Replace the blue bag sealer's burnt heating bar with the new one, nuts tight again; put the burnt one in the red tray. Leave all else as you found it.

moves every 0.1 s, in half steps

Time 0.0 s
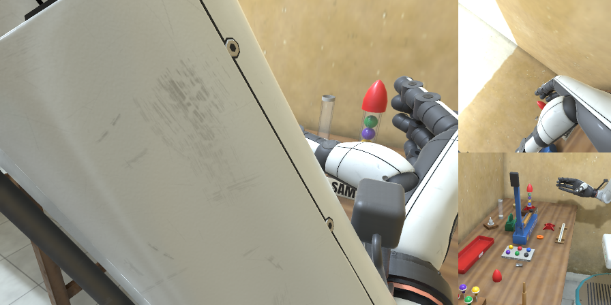C525 R532528333474486596595479523136t521485675i530648677m506649678r482650673l460647646e457467272

hold
Ri499500500m500498500
Ri497500500m500473498r500485502l500497502
Ri494500500m501437479r501441491l502469509
Ri493500499m502422446r502416458l509424494
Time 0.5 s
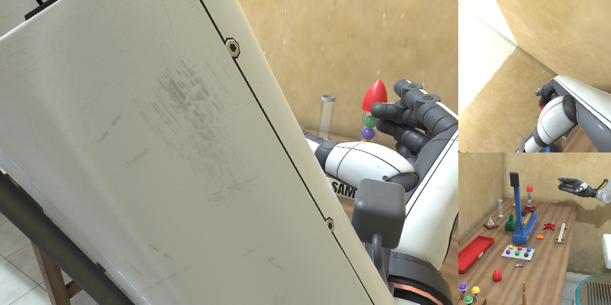C525 R532528333474486596595479523119t521485675i525648677m506601667r483609671l461627653e457467272

Rm503444439r503428424l511413455
Rm502476456r501467433l506445432
Rr501494464l502484451
Rm500498491r501500491l501501481
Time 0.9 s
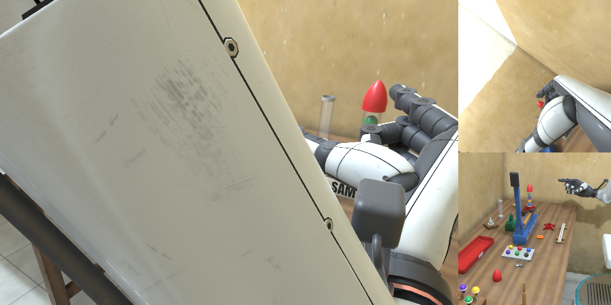C525 R532528333474486596595479523097t521484675i522643678m509562612r485557596l469555590e457467272

Rm500500493r501500497l501502495
Rl500501495 B500503500
Rl500501496 B501511500
B501521500
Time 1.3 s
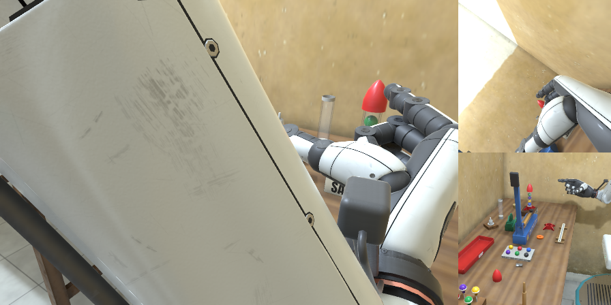C525 R530528335474486595595479523097t521484675i522643678m509562606r486557594l469556586e456467273

B502532500
B503541500
B504549499
B504556499
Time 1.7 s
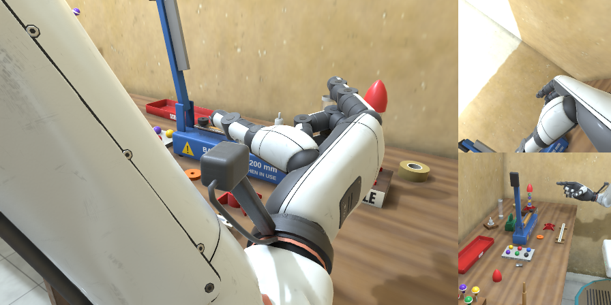C525 R514528345474486596595479523097t521484675i522643678m509562605r486557593l470556585e441467282

B504561500
B504564500
B504565499
B504566499
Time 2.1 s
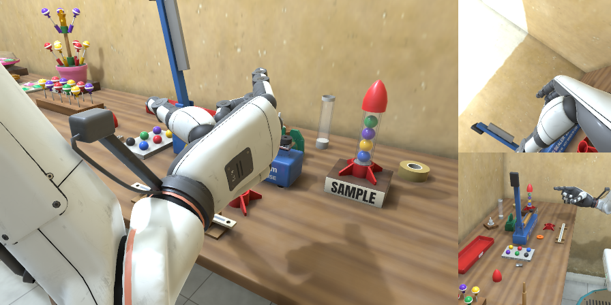C525 R491528361474486596595479523097t521484675i522643678m509562605r486557593l470556585e418467298

B504565500
B504562500
B504557499
B503549499
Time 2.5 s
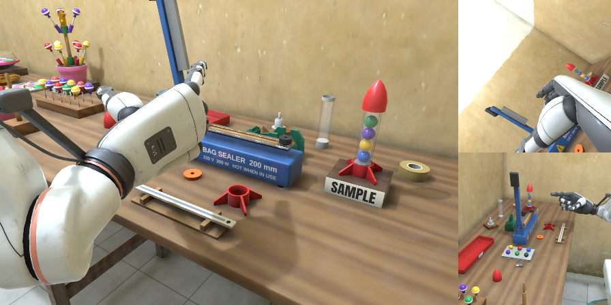C525 R469528376474486596595479522097t521484675i522643678m509562605r486557593l470556585e395467313

B503541500
B502533500
B502522500
B501512500
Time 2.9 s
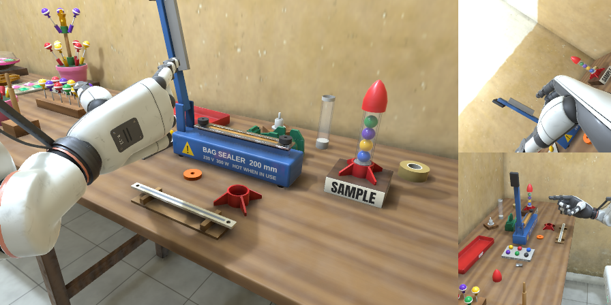C525 R458528383475486596595479522097t521484675i522643678m509562605r486557593l470556585e383467321

hold
hold
hold
hold
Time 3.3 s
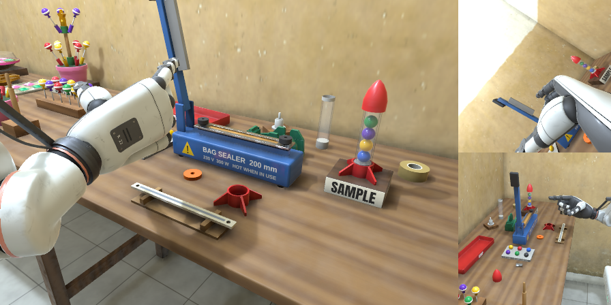C525 R458528383474486596595479523097t521484675i522643678m509562605r486557593l470556585e383467322

hold
R510498502497496497500t500505501i499496500
R522496505492492494500t500511501i499491500
R537492510487488490500t500513501i500492499
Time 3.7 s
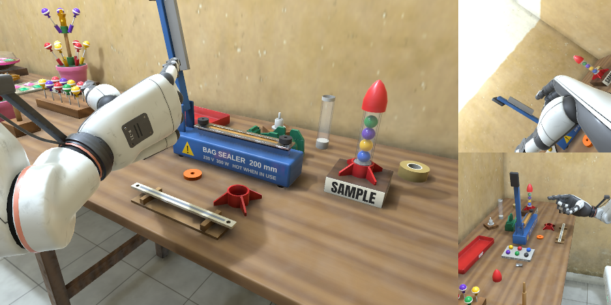C525 R461528383470491595593477527085t522492676i521635680m509562605r486557593l470556585e385467321

R545490511482486486500t500513500i500494498
R555488513479484482500t500512500i500493499
R557486514478482481500t500513500i500489500
R558486517476482481500t500513500i500487500
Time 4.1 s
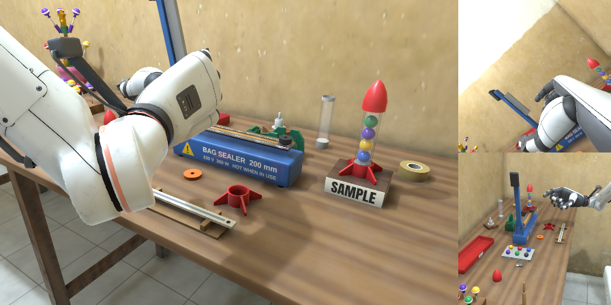C525 R473527386457510590585471544063t522508677i521624678m509562605r486557593l470556585e393469321

R556488516474486480500t500512500i500487500
R553488514474488480500t500511500i500487500
R553488514475488478500t500510500i500488500
R552488516475488478500t500510500i500488500
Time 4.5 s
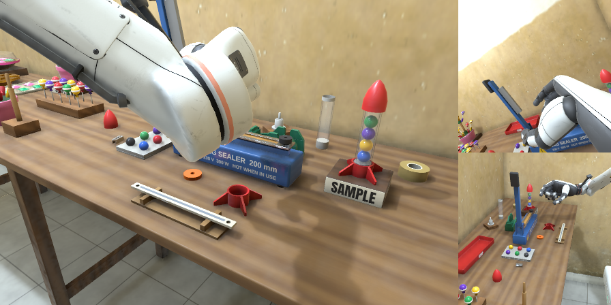C525 R484526389450534580574469560042t522522677i521608678m509562605r486557593l470556585e401472322

R550490515473490477500t500509500i500488500
R548490515473492477500t500509500i500490500
R548490515473494477500t500510500i500495500
R549492517473494477500t500499500i500499500
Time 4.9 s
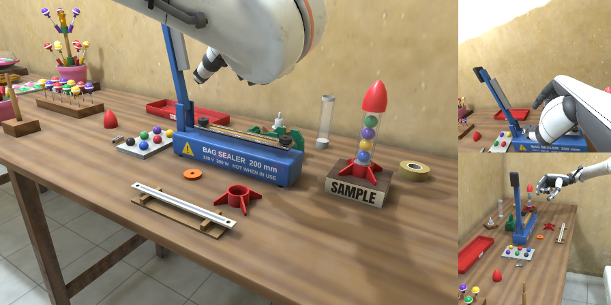C525 R496526392452557566564471571025t522533677i522598678m509562605r486557593l470556585e408475323

R547492517473494477500t500510498i501488497m500500498r500500498l501500498
R546494516473496477500t500501500i500498500m500500501r500500501l501500499
R546494516472498475500t500504500m500500501r500500501
R546496516472498475500t500506499i500496499m500500501r500501500
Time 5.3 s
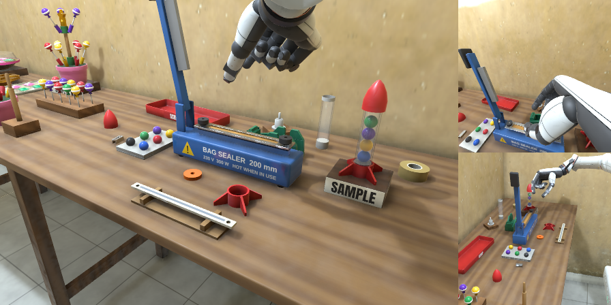C525 R507526394461577550556477580021t521536676i522596678m509562605r486557594l470556584e414478326

R546498516473498477500t502523494i503477493m500500496r500501496l500500497
R546498516473500477500t500502500i500498500m500501500r500501500l500499500
R545500518471502476500t499493502i498509503m500500501r500500502l500500501
R541500516471502476500r500500503
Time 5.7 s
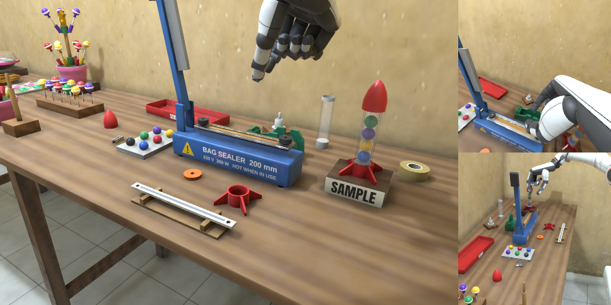C525 R518527397474591531553487584015t521540676i522592678m509562605r486557593l470555584e419482331

R541502516474504475500
R539502515474504475500
R536502513471504476500
R529502513475504478500
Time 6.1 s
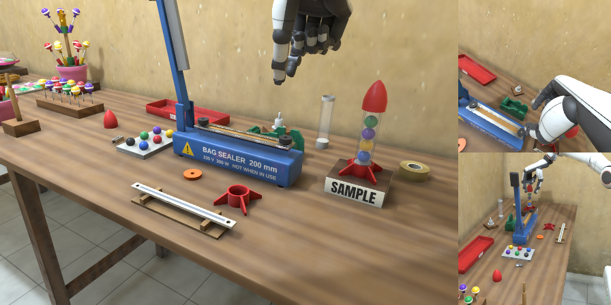C525 R528528399490599511553496585020t521537677i521595678m509562605r486558594l470556585e422485336

R522502510478504480500
R515500506483502484500
R507498505489502491500
R504498502493502495500
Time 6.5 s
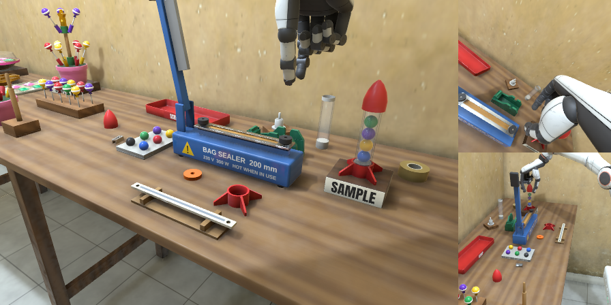C525 R532529400499600500555500584020t521537677i521595678m509562605r486558594l470556585e422485339

hold
hold
hold
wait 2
R495496498
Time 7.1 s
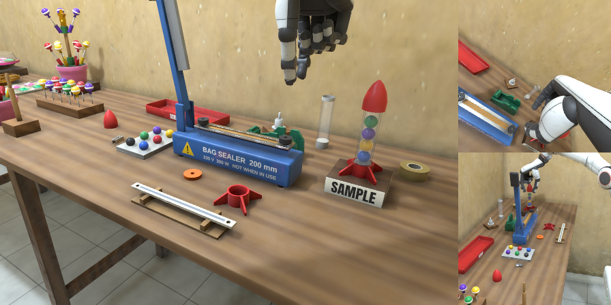C525 R532529400500600500555500584020t521537677i521595678m509562605r486558594l470556585e422485340

hold
hold
Ri500501500m499500500
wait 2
R496508498i500501500e498510499
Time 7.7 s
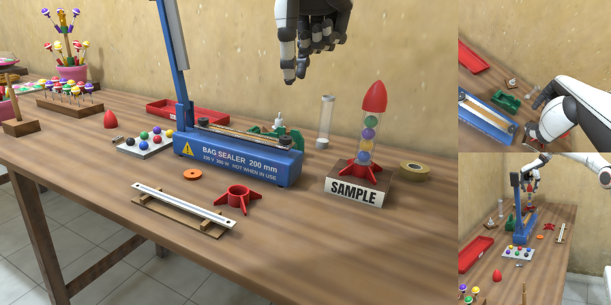C525 R532529399500600500555500584021t521537677i522595678m508562606r486558594l470556585e421485340

R496524498e498526499
R498540499i500501500e500538500
R498546499e498540499
R498548499e498540499
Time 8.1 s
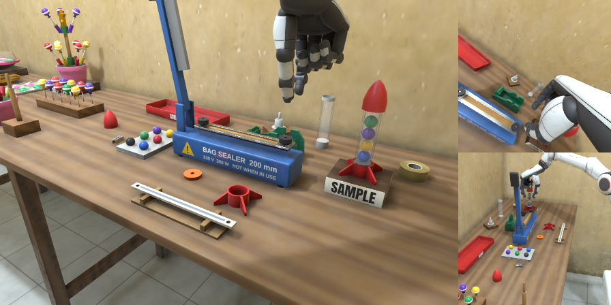C525 R532539399500600500555500584021t521537677i522596678m508562606r486558594l470556585e421492339

R498540499e498540499
R498528499m499500500e500542500
Ri501500500e502530501
hold
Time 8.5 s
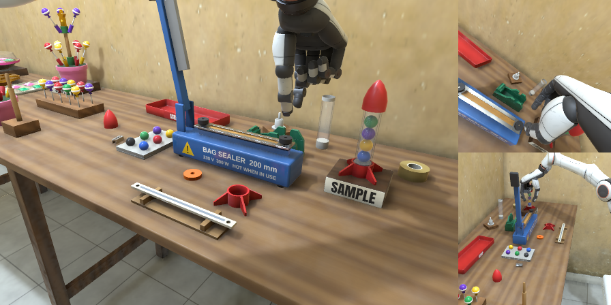C525 R532544399500600500555500584021t521537677i523596678m507562606r486558594l470556585e421500339

R496496498m499500500
hold
Rm499500500
R496500498
R491512492i500501500m499500500
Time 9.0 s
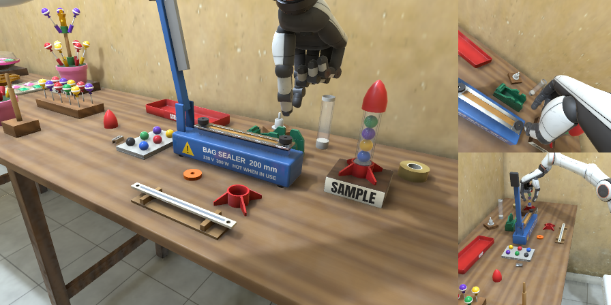C525 R532544399500600500555500584021t521537677i524595678m507562606r486558594l470556585e421499339

R487524485501500498500
R487536485i501501500m499500500
R489540491
R493542495i501500500m499500500
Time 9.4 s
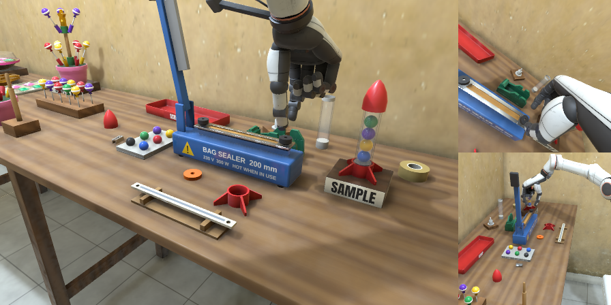C525 R530552397500600500555500584021t521537677i525596678m506562606r486558594l470556585e417496337

R496536498
R498534499i501500500m499500500
R498528499
R498516499m499500500
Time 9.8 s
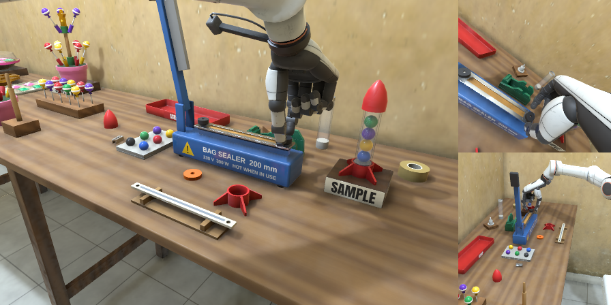C525 R530559397500600500555500584021t521537677i527596678m505562606r486558594l470556585e416496337

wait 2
Rm499500500
Ri500501500
hold
Ri500501500m499500500
hold
Ri501500500m499500500
Rm499500500
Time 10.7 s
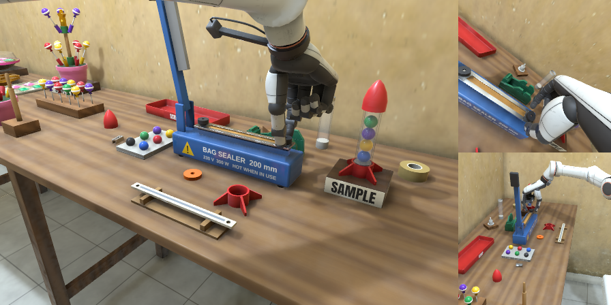C525 R530560397500600500555500584021t521537677i528596679m504562606r486558594l470556585e416496337

R498496499
R498488499m499500500
R498478499m499500500
R496474498
